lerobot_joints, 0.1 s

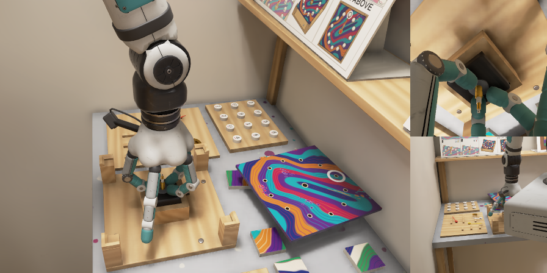R joints 45 34 126 0 20 13, 347 -288 57, 0 0 -100, 52 -85 0, 18, tips 0 -16 132, 104 -34 136, 10 14 132, -10 14 133, -104 -34 136. Torso joints 787. Base. Camera -55 -494 510, 76 25 -59, 35 -94 5
{"j1.pos": 45.2, "j2.pos": 33.9, "j3.pos": 125.8, "j4.pos": 0.4, "j5.pos": 20.3, "j6.pos": 13.1, "grip.pos": 11, "thumb_x.pos": 0.0, "thumb_y.pos": -16.3, "thumb_z.pos": 132.4, "index_x.pos": 104.0, "index_y.pos": -33.7, "index_z.pos": 136.4, "middle_x.pos": 10.0, "middle_y.pos": 13.7, "middle_z.pos": 132.3, "ring_x.pos": -10.2, "ring_y.pos": 13.7, "ring_z.pos": 132.5, "little_x.pos": -104.4, "little_y.pos": -33.7, "little_z.pos": 136.2, "t1.pos": 787.0, "forward.pos": 0.0, "left.pos": 0.0, "turn_left.pos": 0.0}

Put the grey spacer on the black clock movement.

{"j1.pos": 45.2, "j2.pos": 33.9, "j3.pos": 125.8, "j4.pos": 0.4, "j5.pos": 20.3, "j6.pos": 13.1, "grip.pos": 11, "thumb_x.pos": 0.0, "thumb_y.pos": -16.3, "thumb_z.pos": 132.4, "index_x.pos": 104.4, "index_y.pos": -34.2, "index_z.pos": 136.6, "middle_x.pos": 10.1, "middle_y.pos": 13.7, "middle_z.pos": 132.4, "ring_x.pos": -10.2, "ring_y.pos": 13.7, "ring_z.pos": 132.5, "little_x.pos": -103.6, "little_y.pos": -33.8, "little_z.pos": 136.4, "t1.pos": 787.0, "forward.pos": 0.0, "left.pos": -0.3, "turn_left.pos": 0.0}
